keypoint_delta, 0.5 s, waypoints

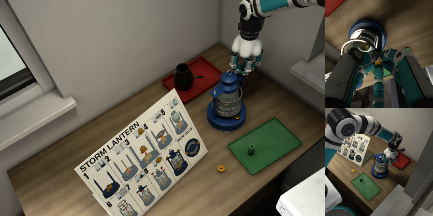R 198 837 811, -5 100 -4, 64 0 -77, 13, tips 0 -15 146, 15 -5 147, 10 10 146, -9 12 147, -15 -4 147. Base. Camera 1065, -9 78 61, 99 12 0

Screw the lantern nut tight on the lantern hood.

R498495500487499491512501507t500499501i499500500m498507503r498498500l503501499 B500500500
